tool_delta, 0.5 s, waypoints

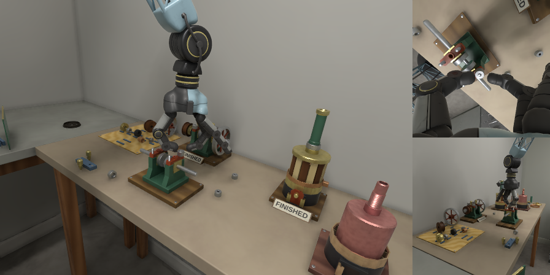R -43 274 596, -2 100 -1, 97 2 25, 22, tips 0 -24 158, 30 125 157, 0 22 160, -30 124 157. Base. Camera 1253, 3 36 93, 100 -9 0

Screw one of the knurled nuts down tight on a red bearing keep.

R502499501503496379500t500500500i500500500m500500500r500500500 B500500500
